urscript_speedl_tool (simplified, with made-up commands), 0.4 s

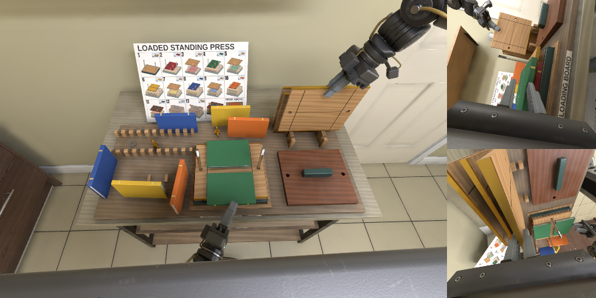R 314 454 502, -47 88 -1, 2 1 -100, 8. L 27 627 204, 44 0 90, 0 100 0, 24. Base. Camera 722, 0 84 55, 100 0 0

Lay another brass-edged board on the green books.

right: speedl(in_tool([-0.020, 0.051, -0.035, 0.00, 0.00, 0.00]), a=5)
right: rq_move(255)
left: speedl(in_tool([-0.021, 0.000, 0.038, 0.00, 0.00, 0.00]), a=5)
left: rq_move(200)
set_base([0.000, 0.000, 0.000])
